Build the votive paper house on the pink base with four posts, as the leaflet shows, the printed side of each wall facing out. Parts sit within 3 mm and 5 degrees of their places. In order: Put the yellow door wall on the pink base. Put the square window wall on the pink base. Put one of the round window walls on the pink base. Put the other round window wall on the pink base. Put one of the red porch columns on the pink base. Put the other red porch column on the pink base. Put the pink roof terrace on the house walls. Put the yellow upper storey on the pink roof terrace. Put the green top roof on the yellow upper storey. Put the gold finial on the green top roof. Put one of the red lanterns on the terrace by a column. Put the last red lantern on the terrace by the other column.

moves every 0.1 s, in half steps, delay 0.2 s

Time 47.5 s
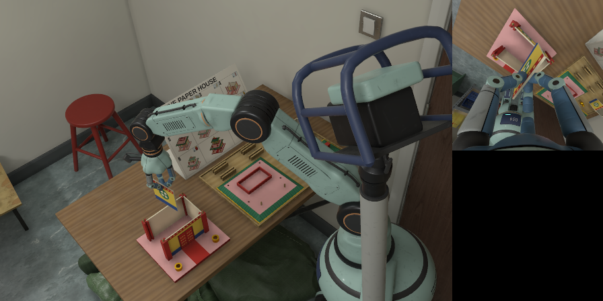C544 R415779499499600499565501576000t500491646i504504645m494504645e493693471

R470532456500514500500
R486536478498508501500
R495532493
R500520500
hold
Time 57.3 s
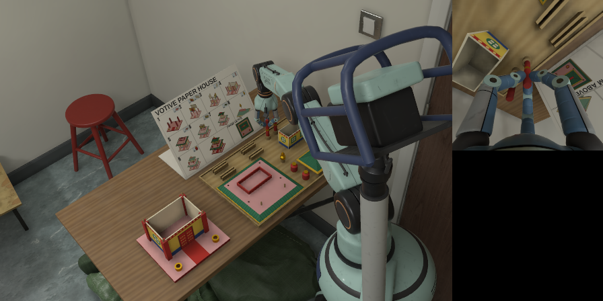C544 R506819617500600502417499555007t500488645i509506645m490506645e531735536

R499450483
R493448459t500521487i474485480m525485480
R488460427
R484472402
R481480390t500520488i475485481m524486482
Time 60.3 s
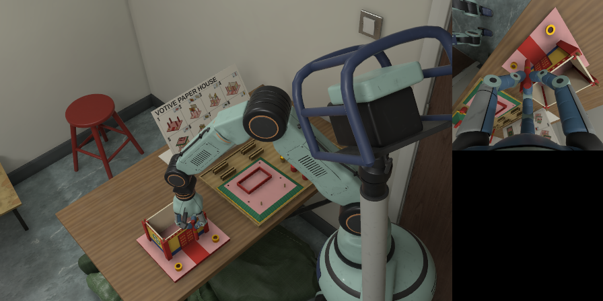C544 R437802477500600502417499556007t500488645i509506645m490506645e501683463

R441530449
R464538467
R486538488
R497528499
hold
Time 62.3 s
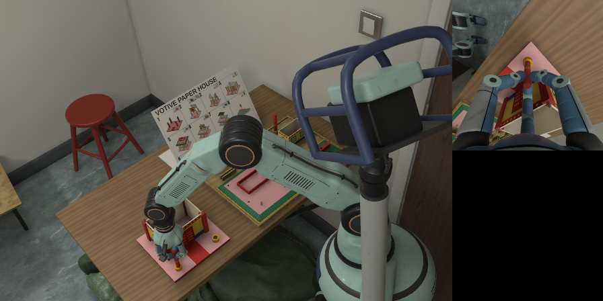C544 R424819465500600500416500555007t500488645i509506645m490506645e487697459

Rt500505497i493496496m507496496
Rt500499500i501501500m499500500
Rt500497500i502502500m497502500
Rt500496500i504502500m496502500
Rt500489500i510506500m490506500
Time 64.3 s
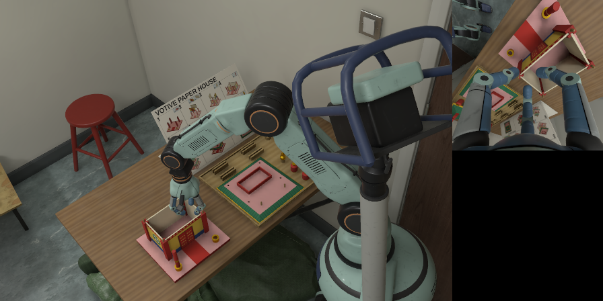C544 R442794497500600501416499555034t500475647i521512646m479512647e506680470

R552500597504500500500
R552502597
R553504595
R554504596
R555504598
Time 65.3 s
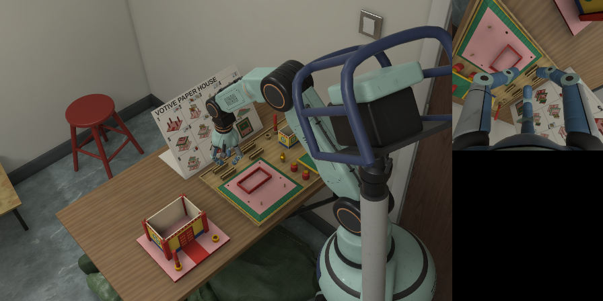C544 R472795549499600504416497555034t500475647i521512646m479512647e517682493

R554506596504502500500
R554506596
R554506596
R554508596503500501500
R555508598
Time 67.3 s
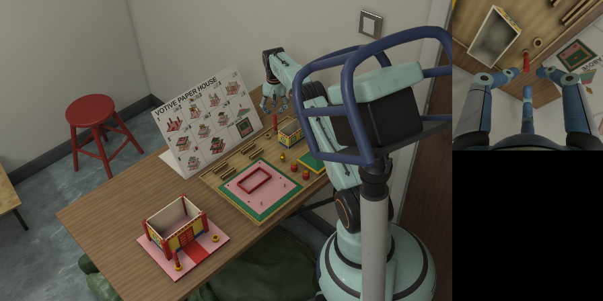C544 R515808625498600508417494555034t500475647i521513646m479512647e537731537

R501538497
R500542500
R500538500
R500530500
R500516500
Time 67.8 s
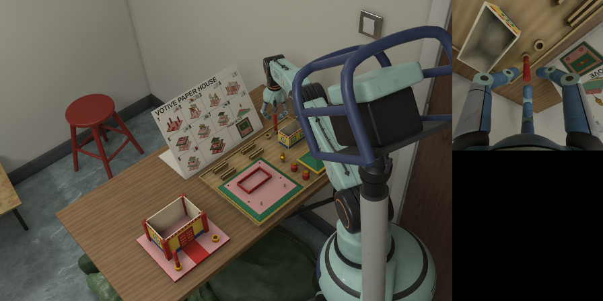C544 R515818625497600509417493555034t500475647i521513646m479512647e536734537

hold
R500500500
hold
Rt500506500i496498501m506497500
Rt500512500i491494501m511494500
Rt500511500i490494500
Rt500505498i494496497m506496497
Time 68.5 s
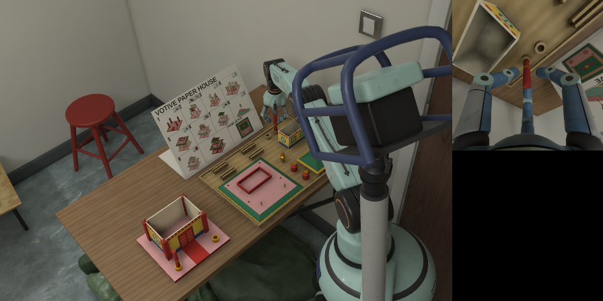C544 R515820625497600509417493555028t500478647i520512647m481511647e536735537

Rt500513493i483490490m517490490
Rt500503499i496498498m504497498
Rt500510496i488493494m512493494
Rt500519490i477487485m523487484
R500498500t500525485i470483477m530483476
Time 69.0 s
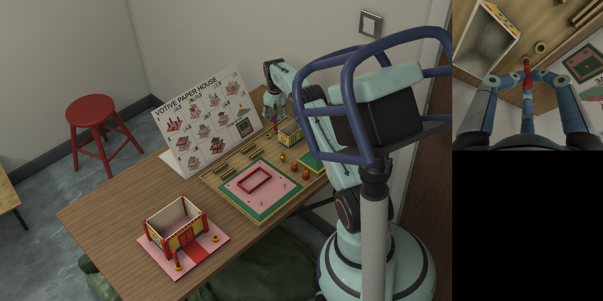C544 R515820625497600509417493555010t500487646i512506645m489506646e536735537

R500486500t500522486i473485479m527485478
R499470498t500520488i475486482m525486481
R497456493t500518490i478487485m522487484
R490450481t500516491i479488486m521487485
R478452453i480488486m520488486
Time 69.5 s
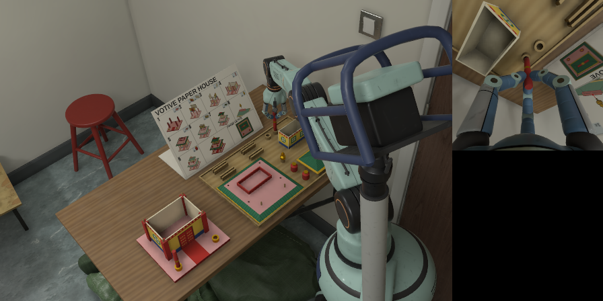C544 R515814624497600509417493555007t500489646i511506645m491506645e536731536

R466464425t500515491i481489487m519489487
R459476409t500515492i481489488m518489488
R456484403t500514492i482490488
R456490403m518490488
R456494401i482490489m517490489
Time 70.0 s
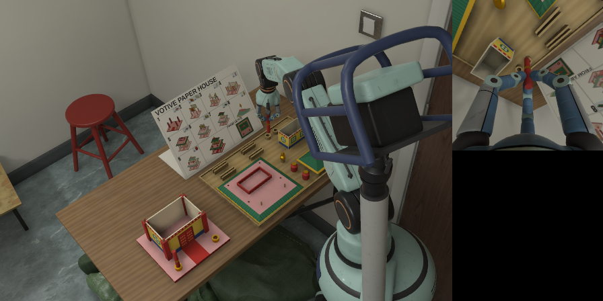C544 R504805602497599510417492555008t500488646i511506645m490506646e530706524

R456496403497500499500
R457494405
R456494403t500513493i483490489
R456496403
R456496403497500499500i483490490
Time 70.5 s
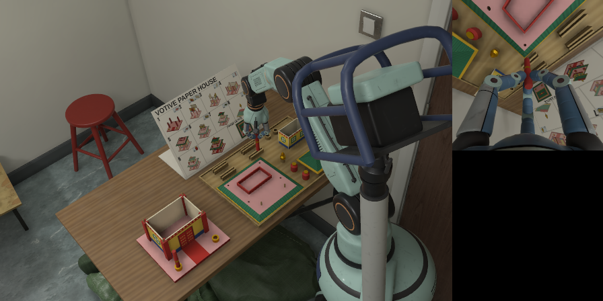C544 R493804578498600509417493555008t500488646i511506646m490506646e524691509

R456496401
R454496402
R455496404m516491490
R456496403496500500500
R456496403t500512493i484491490m515491490
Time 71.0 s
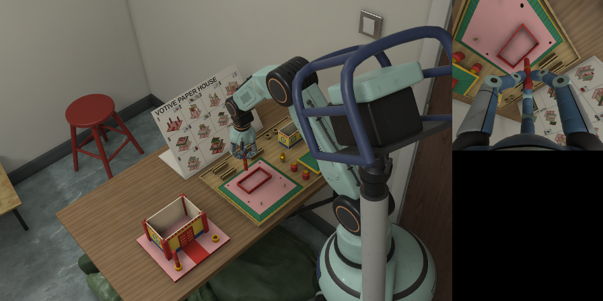C544 R479803548498600509417494555008t500488646i511506646m490506646e519682494

R456498403
R457498405t500512494m515491491
R456498403t500513493m516491490
R456498401i483490490
R456498403
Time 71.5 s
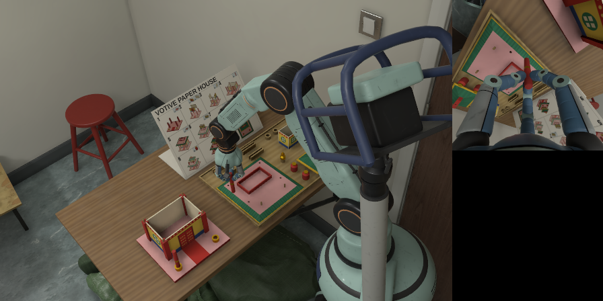C544 R469802525499600508417495555008t500488646i511506646m490506646e515678481

R456500403
R456506403
R458512407
R467524427496500500500i484491490m515491490
R476536449
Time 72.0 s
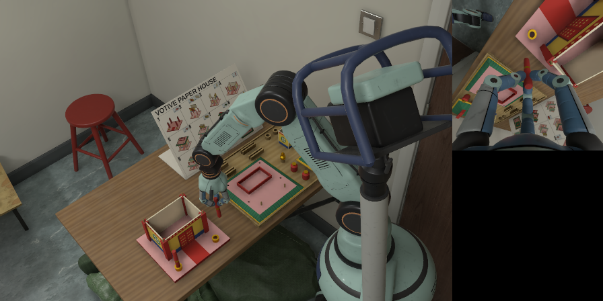C544 R457803499499600508417495555008t500488646i511506646m490506646e510677470

R488538477498500501500
R497534493
R500520500
hold
hold
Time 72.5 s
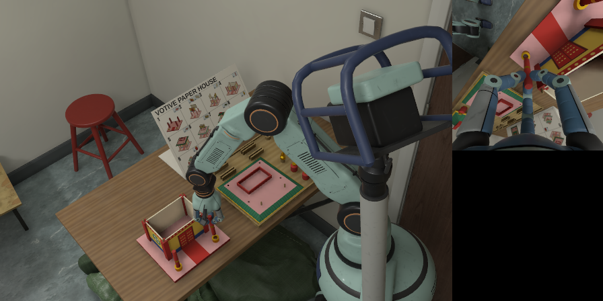C544 R453812492499600506417496555008t500488646i511506646m490506646e504681469

hold
R504504500499500503500
R508508499498500505500
R506508499498500505500
R504506500
R502508499499500503500
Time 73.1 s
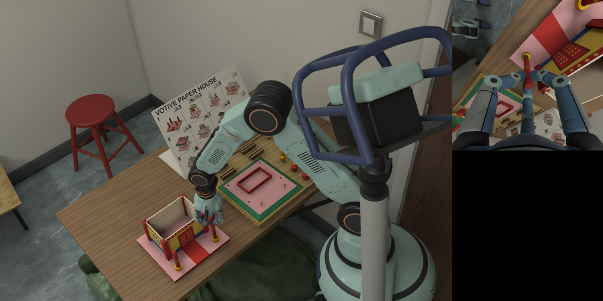C544 R454813492496600505417494555008t500488646i511506646m490506646e505681470

R502510499
R500514500
R500518500
R500520500
R500520500
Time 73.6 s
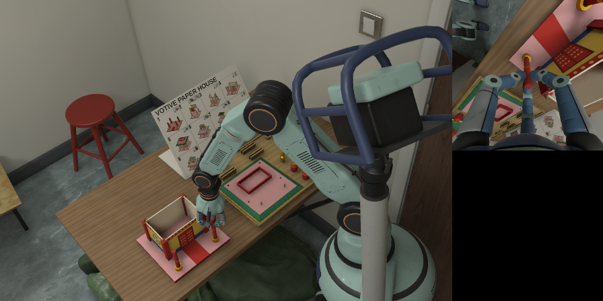C544 R454816492495600505417493555008t500488646i511506646m490506646e503683471

R500512500
hold
hold
Rt500506497i492495496m508496496
Rt500501500i499500500m501500500
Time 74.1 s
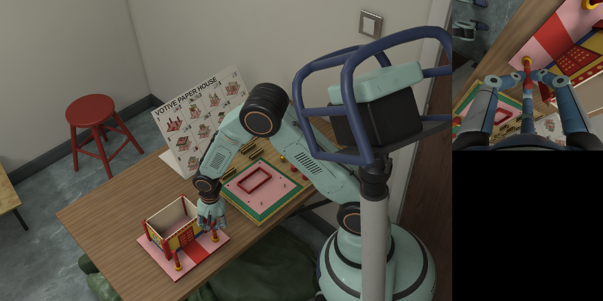C544 R454819492495600505417493555009t500488646i511506646m490506646e502684471

Rt500498500i502501500m498501500
Rt500496500i503502500m497502500
Rt500489500i509505500m490505500
Rt500486500i512507500m487507500
Rt500490500i509505500m490506500
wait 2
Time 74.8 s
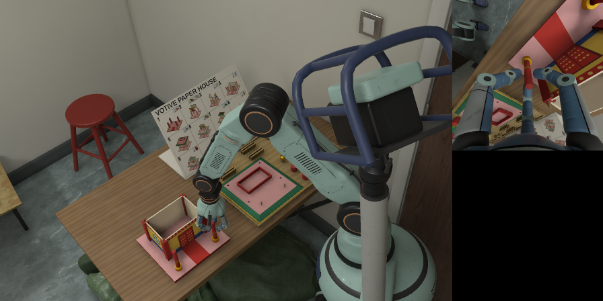C544 R455819492495600505417493555033t500475646i521512646m479512646e502684471

hold
R500492500
R500480500
R502458504
R506436508499502498500
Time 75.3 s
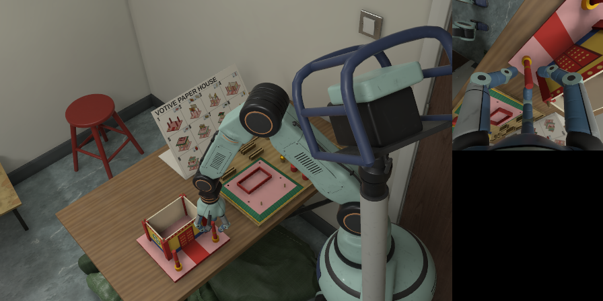C544 R455818492495600505417493555039t500473646i524514646m476514646e503683471

R517426525499506498500
R530428546499508498500
R545444564499508498500
R552468576498508496500
R555490583498510496500
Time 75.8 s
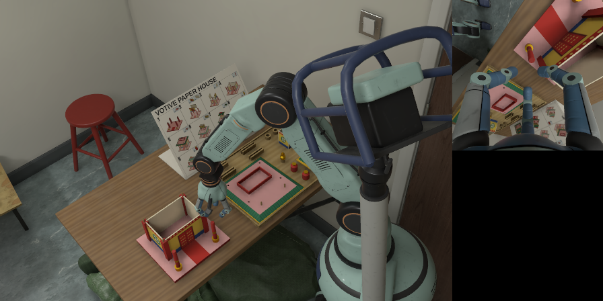C544 R460801499496600504419494559039t500473646i524514646m476514646e516674471

R557508582499510498500
R557520582499510498500
R556528580498510496500
R555534579498510496500
R555540577499510498500
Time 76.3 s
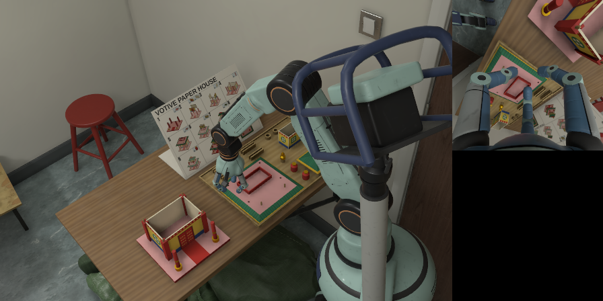C544 R475801521498600502425497566039t500473646i524514646m476514646e520675481

R554544575499510498500
R551548574499510498500
R546554567499508498500
R540558557500506500500
R527552538502504499500
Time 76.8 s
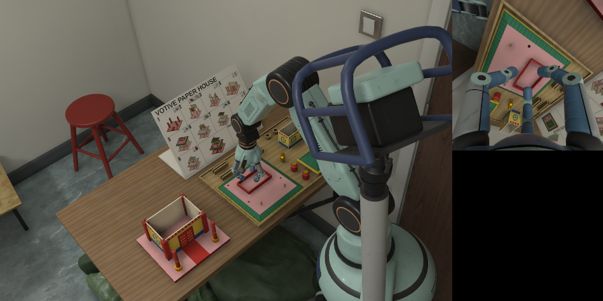C544 R490813541499600500431500573039t500473646i524514646m476514646e520684498

R515542520502502499500
R505526507502502499500
hold
R499502498
hold
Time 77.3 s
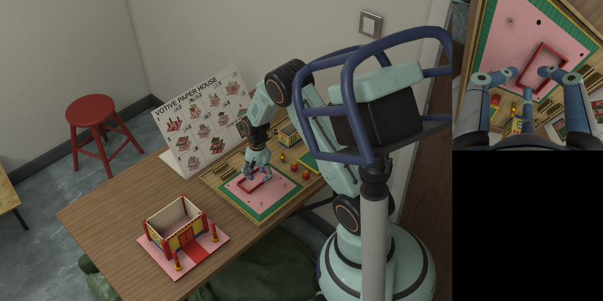C544 R495824549500600500434500575039t500473646i524514646m476514646e519690505

R500500500
R500504500t500504500i496498500m503498500
R498514501
R496526502t500504500i496498500m503498500
R497536503t500504500i496498500m503498500
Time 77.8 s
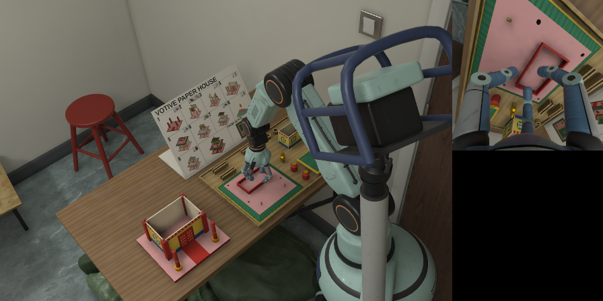C544 R495825548500600500434500575036t500475646i522513646m477513646e518691505

R498536501t500504500i496498500m503498500
R502530499t500504500i496498500m503498500
R500518500t500504500i496498500m503498500
R500508500t500504500i496498500m503498500
Rt500504500i496498500m503498500
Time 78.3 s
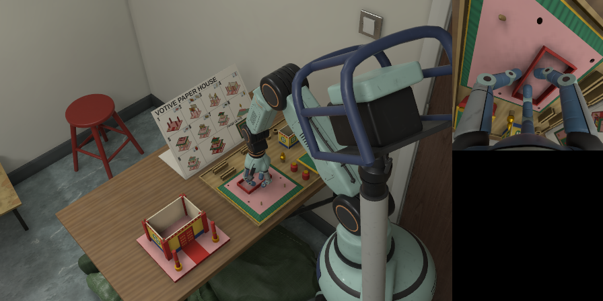C544 R495833549500600500434500575024t500481646i517510646m482511646e516697509

Rt500504500i496498500m504498500
Rt500504500i496497500
Rt500504500i496497500m504498500
Rt500504500i496497500m504498500
Rt500502500i495497500m504498500
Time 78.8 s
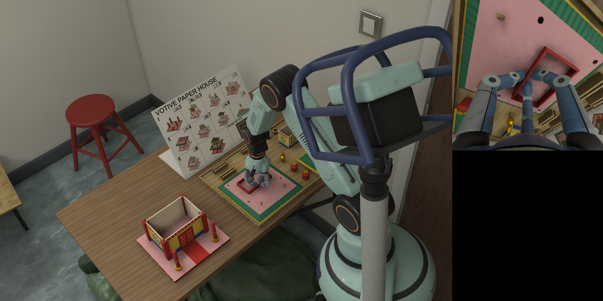C544 R495834549500600500434500575012t500487646i511507647m486508646e516697509

Rt500499500i495497499m504498500
Ri494496499m504498500
Rm504497500
R500492500m504497500
R500476500m505497500
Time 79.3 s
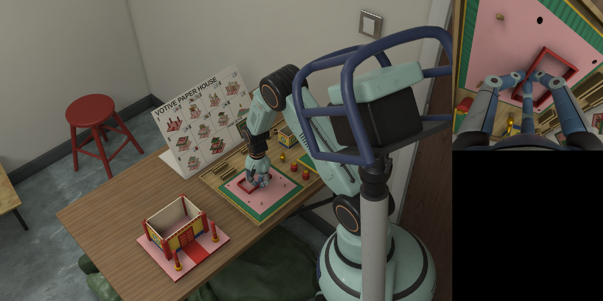C544 R495834549500600500434500575005t500487647i507505648m491505647e516697509

R496450495t500511495i486491491m513493492
R486426487t500522488i474485479m524486480
R470414476t500529481i465481466m532482468
R453414461t500527482i466481467m531483470
R438424451t500527482m531482470
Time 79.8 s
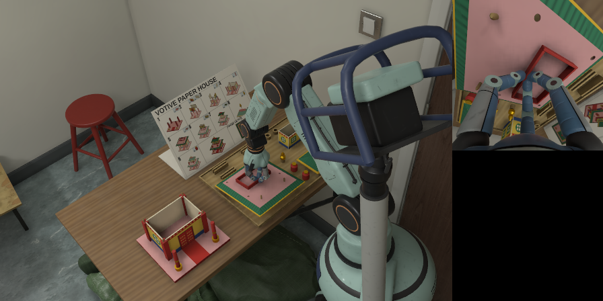C544 R492821547500600501434499575000t500488646i505503647m495503646e519687501

R430436443
R425448441
R420458436
R419466432
R414470432
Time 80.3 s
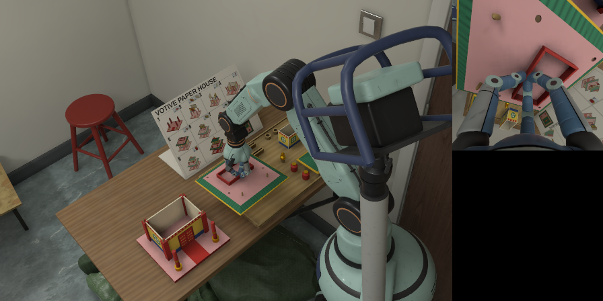C544 R474803532500600501434499575000t500489646i505503647m495503646e516679486

R414476432
R414482430
R413486428
R413488428
R413490428
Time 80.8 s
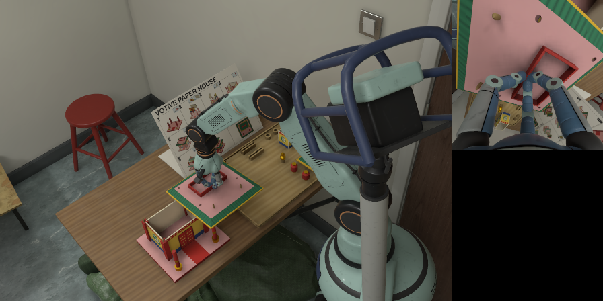C544 R451796514500600501434500575000t500489646i505503647m495503646e508681477

R414496432
R424510439
R442526451
R463534470
R484536487
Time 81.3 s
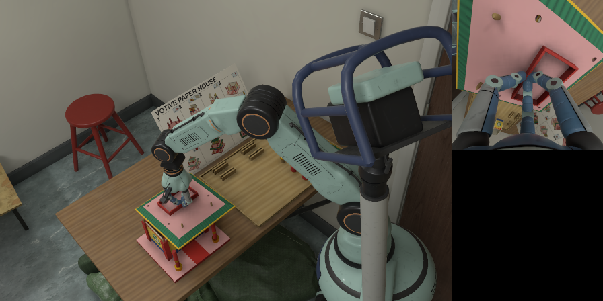C544 R427797495501600500434500575000t500489646i505503647m495503646e497689471

R497528499
R503514501
hold
hold
hold
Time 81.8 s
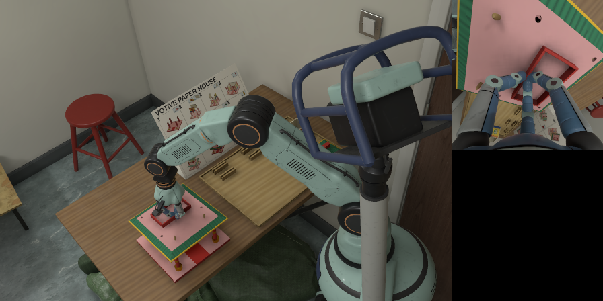C544 R425803493500600500434500575000t500489646i505503647m495503646e494692471

R499504503504502500500
R499508503507504501500
R499508503507504501500
R499504503507502501500
R500506500
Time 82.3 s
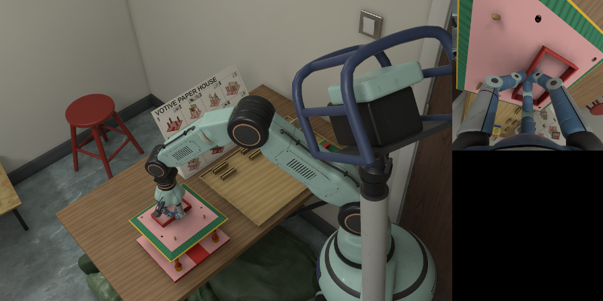C544 R425804494500600503435497576000t500489646i505503647m495503646e493692470

R500510500
R500514500
R500518500
R500518500
R500518500
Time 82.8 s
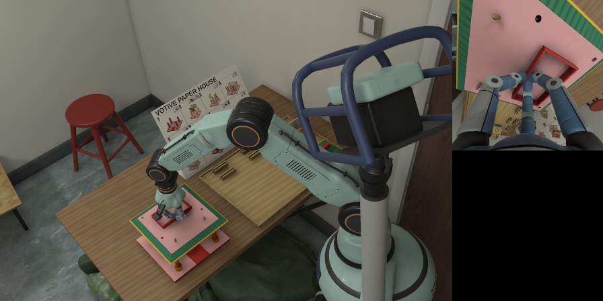C544 R425807494499600506435495576000t500489646i505503647m495503646e492693470

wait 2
R500502500t500521487i473484477m524486479
Rt500507496i490494494m509495494
Rt500499500i501500500m499500500
Rt500497500i503501500m498501500
Rt500496500i504502500m496502500
Rt500483500i516509499m485508500
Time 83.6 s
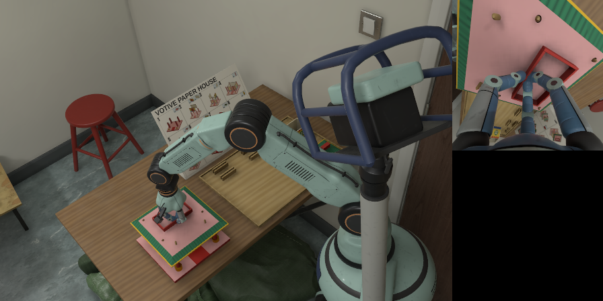C544 R425809494499600506435495576003t500487646i506504647m493504647e491694470

Rt500481500i519511499m483510500
Rt500491500i514508499m487507500
Ri506503500
hold
R500498500
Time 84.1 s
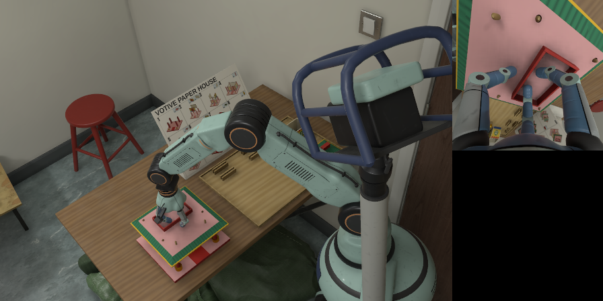C544 R425810494499600506435495576039t500470646i524514646m477513646e491694470

R500486500t500501500
R503470503
R515458515
R531458532
R551468554
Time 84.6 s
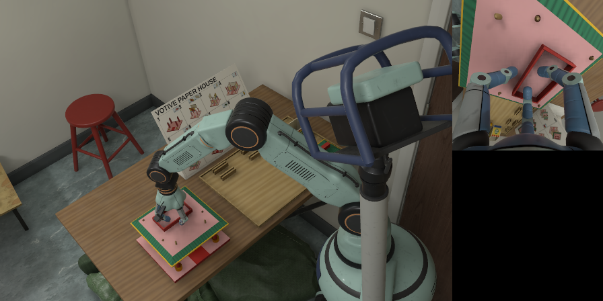C544 R426805494499600506435495576039t500472646i524514646m476514646e494691470

R566482572
R573492580497500499500
R576498581
R576502581
R572504578
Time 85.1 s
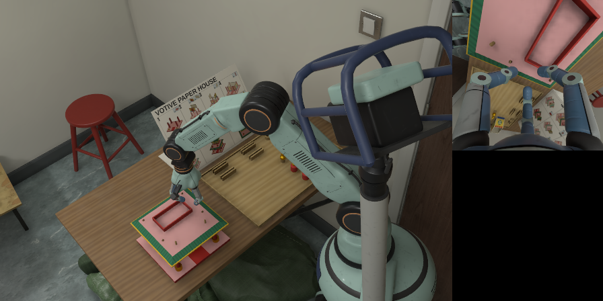C544 R442799511499600505435496576039t500472646i524514646m476514646e505684478

R572504578499500498500
R575506579
R573506580
R576506581500498500500
R575506579
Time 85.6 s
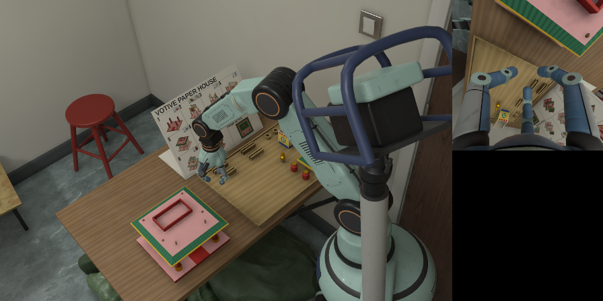C544 R463800533499600504435497576039t500472646i524514646m476514646e513682487

R575506579499500498500
R572506578499500498500
R572508578
R573508580499500498500
R573508580
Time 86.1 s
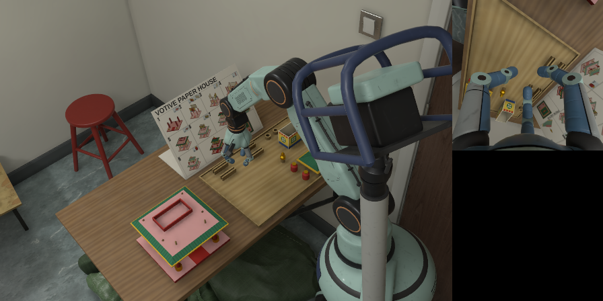C544 R483802554499600502434498576039t500472646i524514646m476514646e521684499

R575510579
R575508579500498500500
R572508578
R573510580
R574512577499500498500
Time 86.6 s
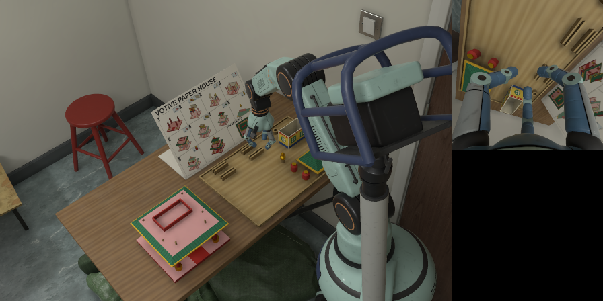C544 R504804576499600501434499575039t500472646i524514646m476514646e530691512

R575512579
R573514580
R572516576
R567526571
R556534561
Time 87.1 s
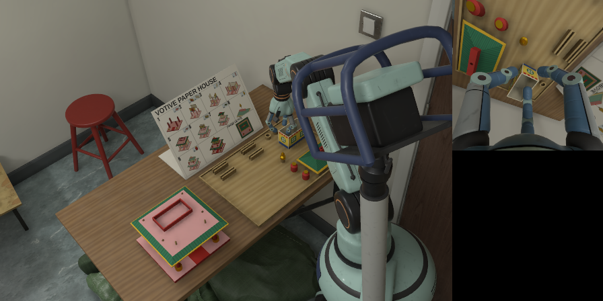C544 R524808597500600500434500575039t500472646i524514646m476514646e540703525

R536538539
R516534517500500500500
R502520506
R500506500
R499500498502500499500
